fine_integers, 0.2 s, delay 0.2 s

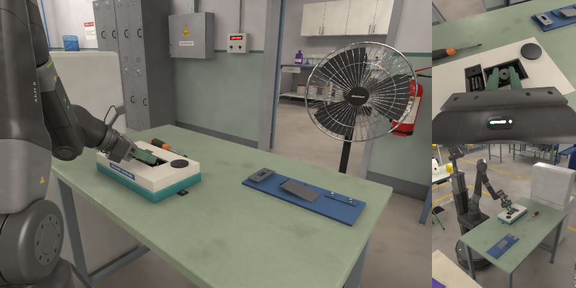R 435 181 69, 80 -20 -57, -25 -97 0, 22. Base. Camera 20 -451 371, 70 63 -33, 67 -74 1
43496,18090,6935,26670,-3375,13956,2233,0,0,0

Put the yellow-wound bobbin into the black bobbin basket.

43501,18172,6925,26594,-3299,13946,3733,5,0,1
